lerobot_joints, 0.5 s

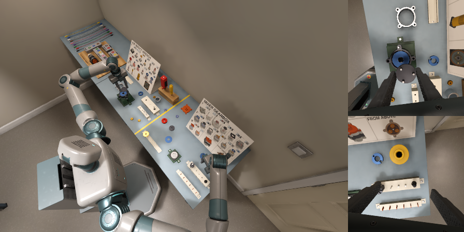R joints 101 43 -90 101 -80 96 -121, 602 -239 153, 0 0 -100, 0 -100 0, 128. L joints 82 105 -64 118 -79 105 -57, 315 609 164, 0 0 -100, 95 31 0, 51. Torso joints 640. Base. Camera 345 -317 1173, 20 45 -87, 91 -42 -1
{"right_j1.pos": 101.4, "right_j2.pos": 43.2, "right_j3.pos": -89.9, "right_j4.pos": 101.3, "right_j5.pos": -80.2, "right_j6.pos": 96.1, "right_j7.pos": -121.3, "right_grip.pos": 100, "left_j1.pos": 81.6, "left_j2.pos": 105.1, "left_j3.pos": -63.6, "left_j4.pos": 118.1, "left_j5.pos": -79.2, "left_j6.pos": 104.6, "left_j7.pos": -57.3, "left_grip.pos": 40, "t1.pos": 639.8, "forward.pos": 0.0, "left.pos": 0.0, "turn_left.pos": 0.0}

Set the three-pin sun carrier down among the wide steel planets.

{"right_j1.pos": 101.4, "right_j2.pos": 43.1, "right_j3.pos": -89.9, "right_j4.pos": 101.2, "right_j5.pos": -80.2, "right_j6.pos": 96.1, "right_j7.pos": -121.3, "right_grip.pos": 100, "left_j1.pos": 76.8, "left_j2.pos": 110.1, "left_j3.pos": -68.2, "left_j4.pos": 118.8, "left_j5.pos": -81.8, "left_j6.pos": 95.8, "left_j7.pos": -62.0, "left_grip.pos": 32, "t1.pos": 639.4, "forward.pos": 0.0, "left.pos": 0.0, "turn_left.pos": 0.0}
